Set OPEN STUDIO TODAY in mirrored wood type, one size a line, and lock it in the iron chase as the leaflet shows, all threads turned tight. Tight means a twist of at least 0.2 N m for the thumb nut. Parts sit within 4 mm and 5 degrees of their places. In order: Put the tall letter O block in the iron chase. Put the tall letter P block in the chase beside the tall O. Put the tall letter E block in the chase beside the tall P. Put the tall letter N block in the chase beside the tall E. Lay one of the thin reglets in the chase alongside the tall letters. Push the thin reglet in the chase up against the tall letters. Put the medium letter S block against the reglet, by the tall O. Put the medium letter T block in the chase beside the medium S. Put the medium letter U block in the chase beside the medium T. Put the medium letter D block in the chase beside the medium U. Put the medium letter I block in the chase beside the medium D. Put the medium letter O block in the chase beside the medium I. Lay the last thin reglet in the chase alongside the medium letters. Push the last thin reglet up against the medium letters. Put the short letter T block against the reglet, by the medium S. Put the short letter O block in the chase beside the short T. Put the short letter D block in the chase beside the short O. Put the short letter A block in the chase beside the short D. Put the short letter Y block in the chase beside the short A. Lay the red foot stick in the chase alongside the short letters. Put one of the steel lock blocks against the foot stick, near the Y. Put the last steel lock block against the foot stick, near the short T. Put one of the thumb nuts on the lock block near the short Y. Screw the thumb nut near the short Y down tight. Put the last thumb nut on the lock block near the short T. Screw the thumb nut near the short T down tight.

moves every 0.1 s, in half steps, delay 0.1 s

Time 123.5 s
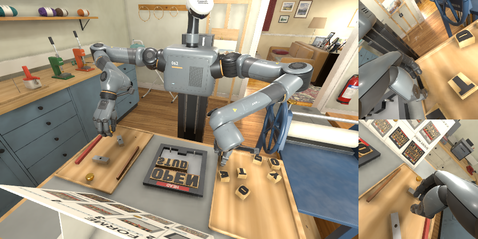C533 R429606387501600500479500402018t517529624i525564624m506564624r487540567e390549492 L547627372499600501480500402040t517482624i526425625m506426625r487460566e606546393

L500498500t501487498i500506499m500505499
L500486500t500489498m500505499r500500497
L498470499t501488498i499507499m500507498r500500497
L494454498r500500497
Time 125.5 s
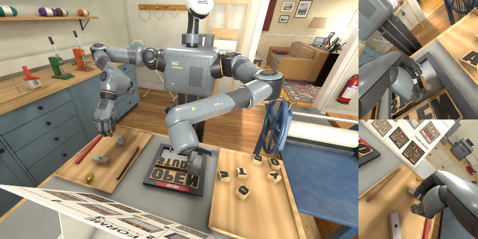C533 R429606388501600500479500402018t517529624i525564624m506564624r487540567e390549492 L513620362499600501478500403037t516480624i526426625m506427624r486457556e576550382

L504506501496498509500m500503499r500500502
L509514504494498518500
L514520505492496524500e553498509
L512520504491496526500t501493499
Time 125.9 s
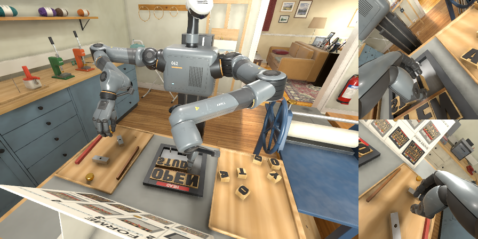C533 R428606387501600500479500402018t517529624i525564624m506564624r487540567e390549492 L513621362493600498479496402038t517480624i526426625m506427624r486457558e580550383

L506520502493498520500t501492499i500504499r500500499
L500518503497498510500
L497510500
L498504499499500502500
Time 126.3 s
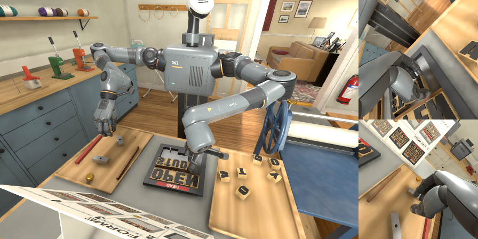C533 R429606387500600500479500402018t517529624i525564624m506564624r487540567e390549492 L514625362479598493482489402037t517480624i526426625m506427624r486457558e588551385

L500500500r500500499
Lm500504499
Lt500494499i500503500m500503500
Lt500498500i500501500m500501500
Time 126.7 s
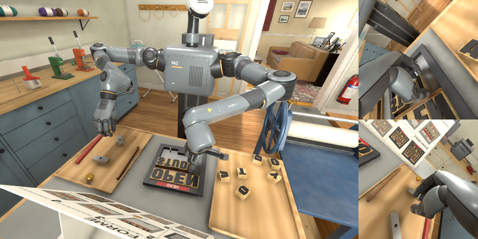C533 R429606388501600500479500402018t517529624i525564624m506564624r487540567e390549492 L514626362478597492482488402037t517480624i526426625m506427624r486457557e589551385

L500498500t500501500i500499500m500499500r500500501
Lt500501500i500499500m500499500
Lt500502500i500498500m500498500
Lt500502500i500497500m500497500
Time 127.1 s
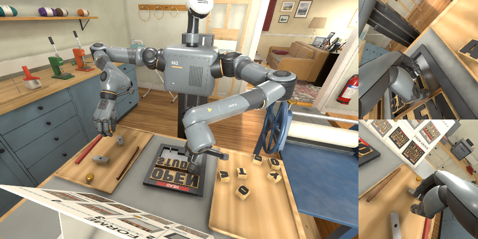C533 R429606387501600500479500402018t517529624i525564624m506564624r487540567e390549492 L514626362478597492482488402040t517482624i526425625m506425625r486457557e589551385

Lt500503500
Lm500498500r500501503
Lr500501505
Lm500499500r500501505
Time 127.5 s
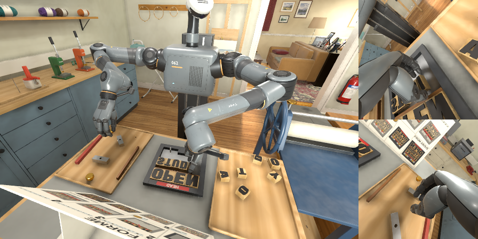C533 R429606387501600500479500402018t517529624i525564624m506564624r487540567e390549492 L514626362478597492482488402046t516484624i526422625m506422625r487458558e589551385

L500498500r500501505
L500486500r500501504
L502470501r500501503
L512458501501500498500
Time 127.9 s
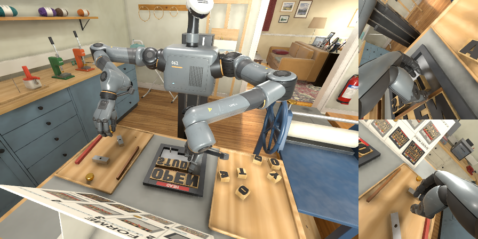C533 R429606387501600500479500402018t517529624i525564624m506564624r487540567e390549492 L514625362478597492482488402047t516485624i526422625m506422625r487459565e589551385

L524456501r500500501
L542470504502498497500
L562486503501498496500e538478516
L584496504502498494500
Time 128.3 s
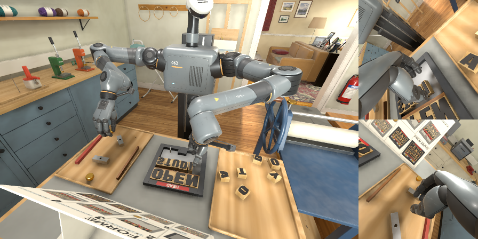C533 R428606388501600500479500402018t517529624i525564624m506564624r487540567e390549492 L519617363480598493482489402047t516485624i526422625m506422625r487460566e594547387

L600498506503498492500
L610500506504498491500
L612500506503498492500
L611500507503498492500e557480544
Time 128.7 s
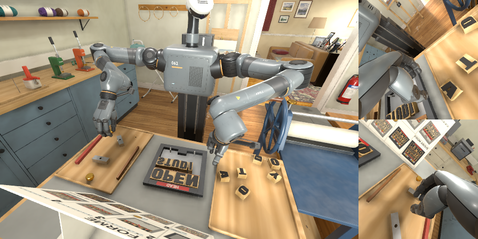C533 R429606387501600500479500402018t517529624i525564624m506564624r487540567e390549492 L539616364485599494483492402047t516485624i526422625m506422625r487460567e606543394

L610500506504498491500e548478543
L610500506504498491500
L611500507504498491500
L611500507504498491500
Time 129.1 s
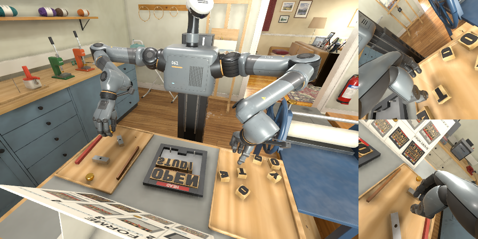C533 R429606387501600500479500402018t517529624i525564624m506564624r487540567e390549492 L563616366490599496485495401047t516485624i526422625m506422625r487460567e618540404

L610500506504498491500
L605498505503498492500
L600500506503500492500
L581508505502500494500
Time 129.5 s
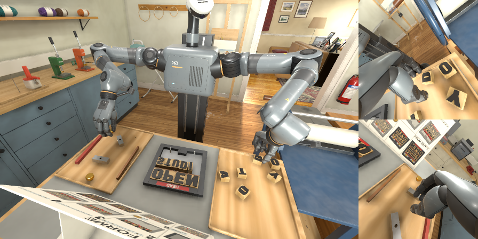C533 R429606387501600500479500402018t517529624i525564624m506564624r487540567e390549492 L587616367495600499486498401047t516485624i526422625m506422625r487460567e625537413

L559518504502498494500
L536526502
L517530500
L504520501
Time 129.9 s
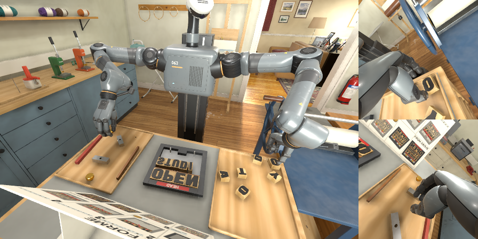C533 R429606388501600500479500402018t517529624i525564624m506564624r487540567e390549492 L601620368498600500487500401047t516485624i526422625m506422625r487460567e627537417

hold
hold
hold
hold
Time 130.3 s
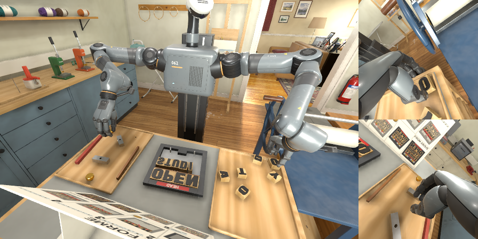C533 R429606388501600500479500402018t517529624i525564624m506564624r487540567e390549492 L602622368499600500487500401047t516485624i526422625m506422625r487460567e627538417

L498508499
L498518499
L500524500
L500522500500502500500
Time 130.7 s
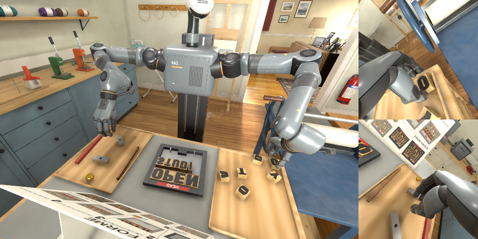C533 R429606388501600500479500402018t517529624i525564624m506564624r487540567e390549492 L601625368499600500487500401047t516485624i526422625m506422625r487460567e627539416

L500512500
L500504500500500500500
hold
hold
Lt500497500i500503500m500503500
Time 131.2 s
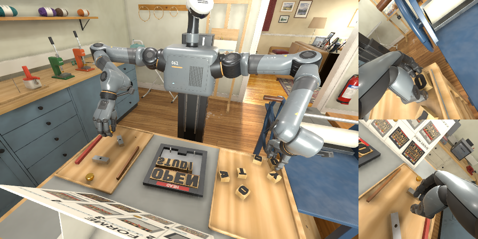C533 R429606388501600500479500402018t517529624i525564624m506564624r487540567e390549492 L601627368499600500486500401047t516485624i526422625m506422625r487460567e627540415

Lt500495500i500505500m500505500
Lm500505500
Lt500495500i500505500m500505500
Lt501498500i500501500m500501500
Lt501493499i500503499m500502499r500500499
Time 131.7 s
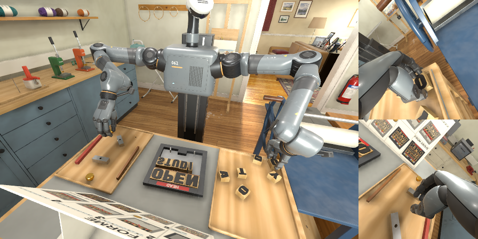C533 R429606387501600500479500402018t517529624i525564624m506564624r487540567e390549492 L601627368499600500486500401039t516482624i526426625m506426625r487460567e627540415

Lt501487498i500505499m500505498r500500497
Lt501486497i500506499
L500496500t501486497i499507499m500507498r500500497
L500484500i499508499r500500497
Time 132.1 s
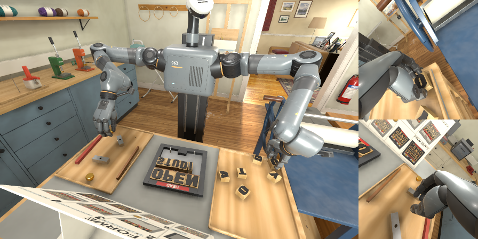C533 R429606387501600500479500402018t517529624i525564624m506564624r487540567e390549492 L601627368499600500486500401037t517480623i526426625m506426624r487460564e627540415

L499468502r500500497
L496450502r500500497
L490442500
L471452496r500499497e496484499
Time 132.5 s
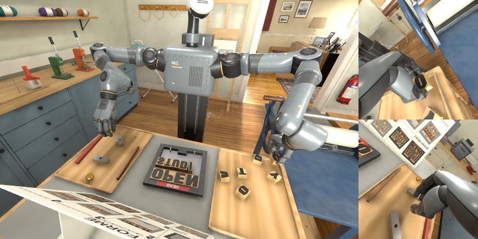C533 R429606387501600500479500402018t517529624i525564624m506564624r487540567e390549492 L601619368499600500486500401037t517480623i526426625m506426624r487459560e627538417

L451472496500502500500e487492483
L426486493
L407496491503502500500r500499499
L396500490501504498500
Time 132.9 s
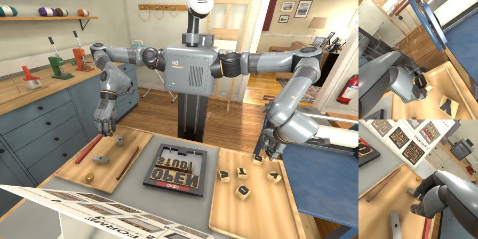C533 R429606388500600500479500402018t517529624i525564624m506564624r487540567e390549492 L591613367499600500485500401037t517480623i526427625m506426624r487459558e625536414

L388500490500504500500
L387500489499504502500e449512445
L386500490
L386498490499502502500
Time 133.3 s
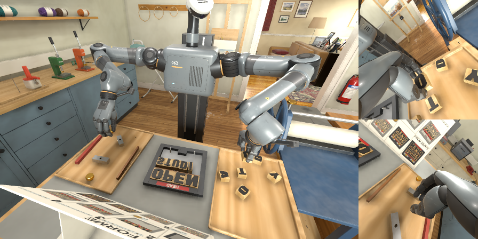C533 R429606388500600500479500402018t517529624i525564624m506564624r487540567e390549492 L565613364500600501482500402037t517480623i526427625m506426624r487458557e616540402

L388498490500504500500
L388500490e424516452
L387500491500504503500e419510458
L393500491
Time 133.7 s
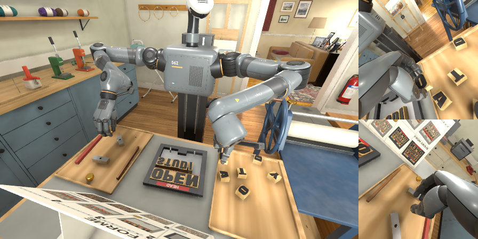C533 R429606387500600500479500402018t517529624i525564624m506564624r487540567e390549492 L540613362500600501480501402037t517480623i526427625m506426624r487458557e601544391

L404500492499502502500
L423510493499502502500
L444524496
L470532497
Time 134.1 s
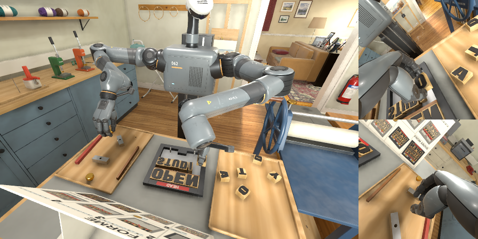C533 R428606388501600500479500402018t517529624i525564624m506564624r487540567e390549492 L521615360500600501478501403037t517480623i526427625m506426624r487458557e584547384

L488532499
L497520500500502500500
hold
hold
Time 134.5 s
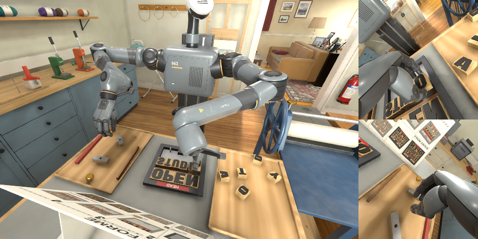C533 R429606387500600500479500402018t517529624i525564624m506564624r487540567e390549492 L518620360500600501477501403037t517480623i526427625m506426624r487458557e580551383

hold
hold
L502508501497498500500
L502514501
L499512502e497498498
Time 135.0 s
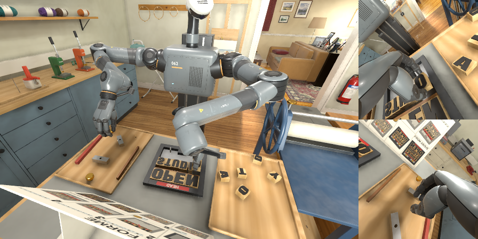C533 R429606387501600500479500402018t517529624i525564624m506564624r487540567e390549492 L518621360499600500478500402037t517480623i526427625m506426624r487458557e580551383

L495508504
L496512502498500499500
L500516500
L502514501494500501500
